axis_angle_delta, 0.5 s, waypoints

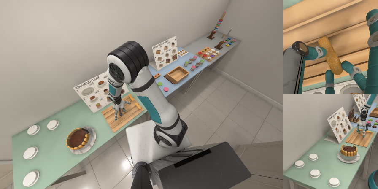R 407 238 82, 3 1 -100, 80 59 3, 40, tips 0 -26 145, 94 -30 143, 19 22 146, -19 22 146, -93 -30 143. Base. Camera 8 167 888, 51 -17 -84, -31 -95 0

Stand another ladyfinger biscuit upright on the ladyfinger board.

position: 0.0 9.7 0.8; rotation: 0.63 -0.74 0.24 33.3; gripper: 3.7; thumb: 0.0 0.0 0.0; index: 0.0 0.0 0.0; middle: -0.3 0.0 -0.1; ring: 0.3 0.0 -0.1; little: 0.0 0.0 0.0
base: 0.0 0.0 0.0
